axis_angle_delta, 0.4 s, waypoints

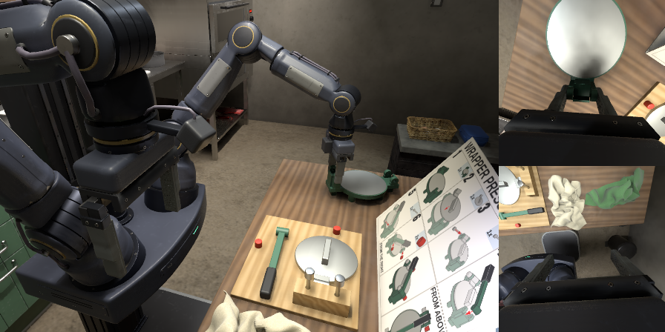R 327 -299 297, 0 0 -100, 0 -100 0, 110. L 524 297 69, 0 0 -100, 39 -92 0, 51. Base. Camera 544 -548 562, -28 82 -50, 95 31 -1

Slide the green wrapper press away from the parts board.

right position: 0.0 0.0 0.0
left position: -4.1 -2.4 0.0; rotation: 0.03 -0.01 1.00 2.0; gripper: 4.1
base: 0.0 0.0 0.0
